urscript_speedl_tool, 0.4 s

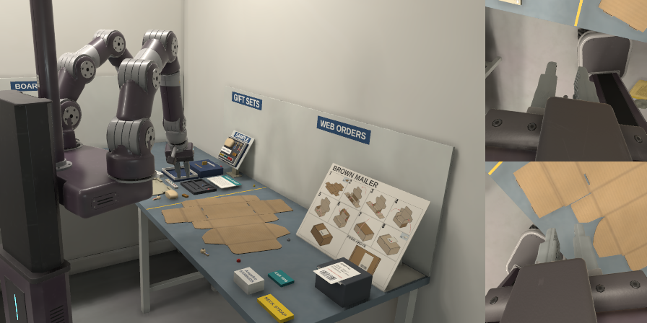R -194 523 1523, 8 92 38, 100 -10 1, 22. L -390 538 1689, -1 100 0, 54 0 -84, 26. Base. Camera 742, 1 29 96, 100 -4 0

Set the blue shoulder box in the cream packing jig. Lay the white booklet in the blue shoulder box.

speedl(in_tool([-0.039, 0.123, 0.107, -0.11, 0.39, -1.13]), a=5) # right
rq_move(197) # right
speedl(in_tool([0.157, 0.088, 0.147, 0.01, 0.01, 0.44]), a=5) # left
rq_move(186) # left
set_base([0.000, 0.000, 0.000])
